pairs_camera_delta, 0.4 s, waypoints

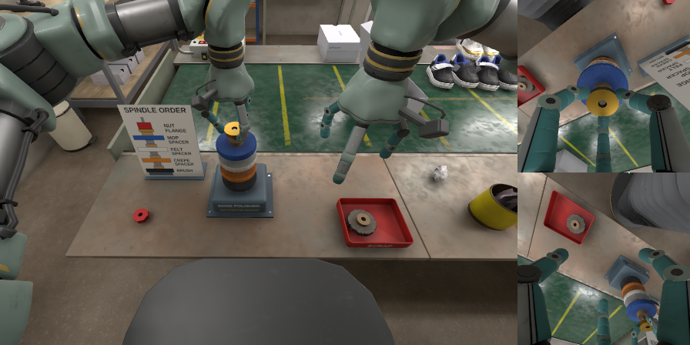R 165 -37 406, 0 64 77, -100 1 -1, 113, tips 0 -65 147, 56 32 147, -56 32 147. L -57 -102 514, 0 64 77, -100 0 0, 42, tips 0 28 146, 27 -15 146, -24 -15 146. Base. Head 0 50. Camera 1384, 0 -64 -77

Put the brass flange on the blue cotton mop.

R: position x=+0 y=+0 z=+0 rotation rx=+0.0 ry=+0.0 rz=+0.0 thumb thumb_x=+0 thumb_y=+0 thumb_z=+0 index index_x=+0 index_y=+0 index_z=+0 middle middle_x=+0 middle_y=+0 middle_z=+0 | L: position x=+0 y=+4 z=+4 grip=-15 thumb thumb_x=+0 thumb_y=-16 thumb_z=-6 index index_x=-22 index_y=+12 index_z=-10 middle middle_x=+19 middle_y=+9 middle_z=-8 | base forward=+0 left=+0 turn_left=+0.0 | head pan=+0.0 tilt=-0.1
